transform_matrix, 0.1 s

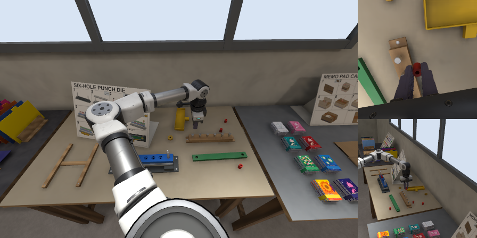R 734 -104 81, 1 -1 -100, 100 1 1, 14. Base. Camera 252 -2 613, 71 -2 -71, -3 -100 0
matrix: -0.010 1.000 0.007 0.734 1.000 0.010 -0.007 -0.104 -0.007 0.007 -1.000 0.081; gripper: 0.014
base: 0.000 0.000 0.000

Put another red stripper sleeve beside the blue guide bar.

matrix: -0.010 1.000 -0.001 0.704 1.000 0.010 -0.006 -0.058 -0.006 -0.001 -1.000 0.093; gripper: 0.000
